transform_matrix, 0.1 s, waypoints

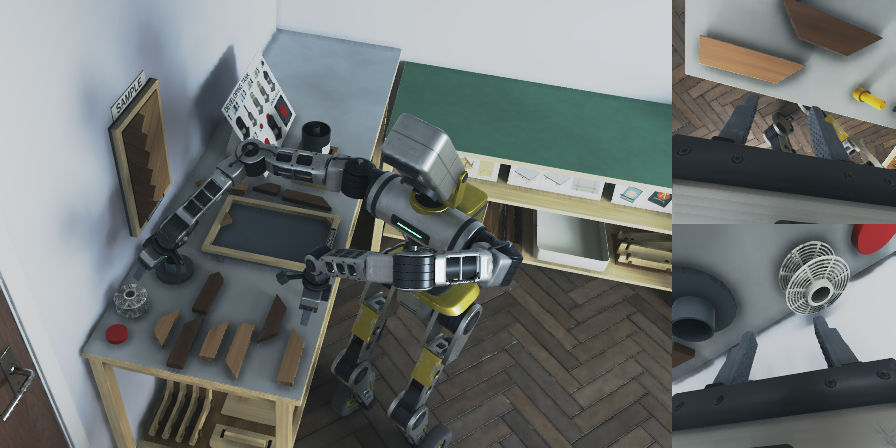R 521 -573 113, 25 -41 -87, 96 23 17, 65. L 334 -132 141, 6 -11 -99, -84 -54 1, 57. Base. Camera 1170 593 1506, -57 -45 -68, -66 75 6
right matrix: -0.130 0.959 0.253 0.521 0.881 0.228 -0.414 -0.573 -0.454 0.170 -0.875 0.113; gripper: 0.065
left matrix: 0.536 -0.842 0.057 0.334 -0.835 -0.539 -0.110 -0.132 0.123 0.011 -0.992 0.141; gripper: 0.057
base: 0.000 0.000 0.000

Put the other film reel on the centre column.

right matrix: -0.399 0.882 0.252 0.573 0.771 0.471 -0.429 -0.554 -0.497 0.023 -0.867 0.097
left matrix: 0.500 -0.863 0.069 0.337 -0.855 -0.505 -0.120 -0.145 0.138 0.001 -0.990 0.123
